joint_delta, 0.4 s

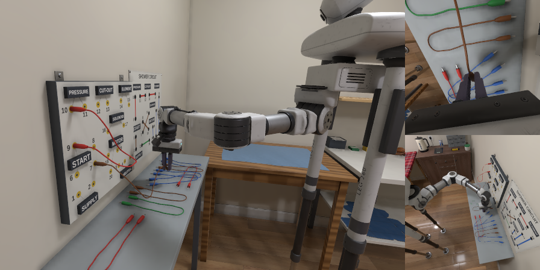R joints -39 88 93 99 -88 -86 38, 754 -102 885, 0 -4 -100, 99 -13 1, 11. Torso joints 660. Base. Camera 618 771 1247, 0 -97 -24, -100 -1 6

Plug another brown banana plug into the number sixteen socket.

R406521407544446521255489 B500500500
